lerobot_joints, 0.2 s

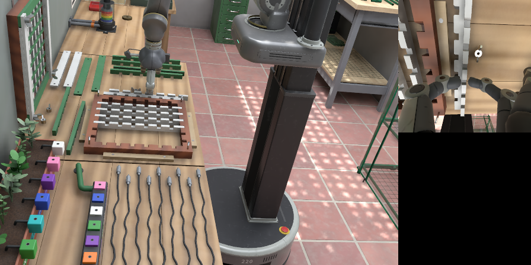R joints 1 45 -3 128 -2 9 87, 449 -34 820, 0 -3 -100, -3 -100 3, 13, tips 0 -19 157, 30 124 157, 0 17 160, -30 124 157. Torso joints 849. Base. Camera 512 1468 1600, -16 -83 -54, -99 10 13
{"j1.pos": 1.0, "j2.pos": 44.9, "j3.pos": -2.7, "j4.pos": 127.7, "j5.pos": -2.5, "j6.pos": 8.7, "j7.pos": 86.7, "grip.pos": 9, "thumb_x.pos": 0.0, "thumb_y.pos": -19.2, "thumb_z.pos": 157.4, "index_x.pos": 30.3, "index_y.pos": 124.4, "index_z.pos": 156.8, "middle_x.pos": 0.0, "middle_y.pos": 17.4, "middle_z.pos": 160.1, "ring_x.pos": -30.3, "ring_y.pos": 124.4, "ring_z.pos": 157.2, "t1.pos": 849.2, "forward.pos": 0.0, "left.pos": 0.0, "turn_left.pos": 0.0}

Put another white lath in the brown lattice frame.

{"j1.pos": 0.6, "j2.pos": 46.4, "j3.pos": -2.7, "j4.pos": 127.2, "j5.pos": -1.9, "j6.pos": 7.5, "j7.pos": 87.2, "grip.pos": 9, "thumb_x.pos": 0.0, "thumb_y.pos": -19.3, "thumb_z.pos": 157.5, "index_x.pos": 30.3, "index_y.pos": 124.5, "index_z.pos": 156.7, "middle_x.pos": 0.0, "middle_y.pos": 17.5, "middle_z.pos": 160.0, "ring_x.pos": -30.3, "ring_y.pos": 124.3, "ring_z.pos": 157.3, "t1.pos": 849.2, "forward.pos": 0.0, "left.pos": 0.0, "turn_left.pos": 0.0}
